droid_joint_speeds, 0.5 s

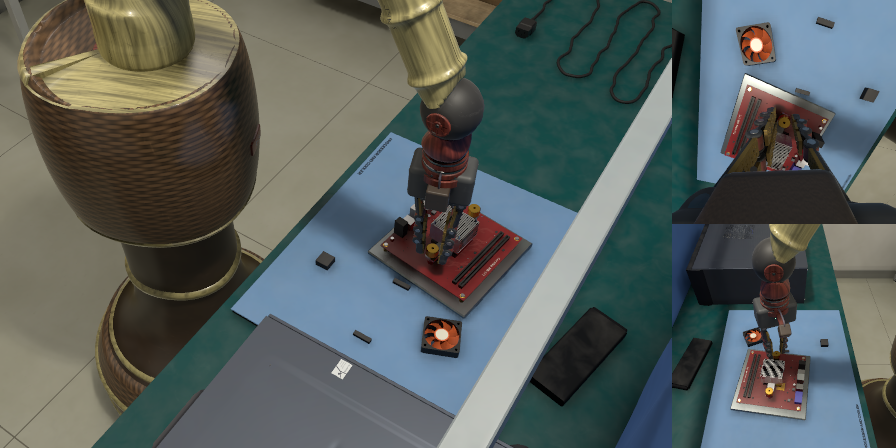R joints 22 24 39 88 0 28 73, 542 -207 88, 1 0 -100, -99 10 -1, 25. Torso joints 264. Camera 521 -964 997, -11 64 -76, 99 17 0

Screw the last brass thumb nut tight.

[-0.01, -0.01, 0.00, 0.01, 0.01, 0.00, -2.21, 0.81, 0.000]
